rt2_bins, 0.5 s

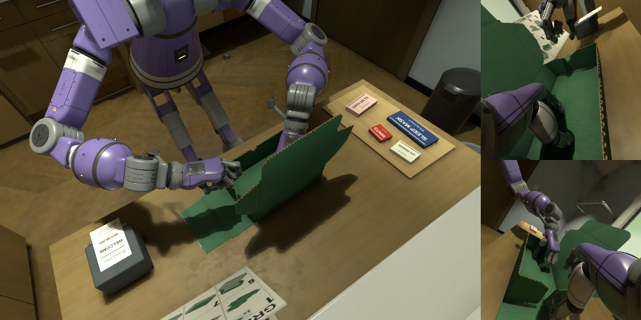R 501 -139 103, 19 38 -91, 34 84 42, 33, tips 15 13 110, 15 80 110, 7 43 74, -10 40 66. L 515 41 17, 1 -1 -100, -57 82 -1, 42, tips 15 -18 124, 21 -75 126, 4 -74 125, -13 -75 121. Base. Camera 874 -296 722, -53 29 -79, 58 81 -9

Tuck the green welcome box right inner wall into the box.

0 141 67 94 83 130 97 166 128 128 128 128 128 128 128 128 128 128 128 128 128 128 128 128 128 128 185 128 127 128 128 128 128 128 128 128 128 128 128 128 128 128
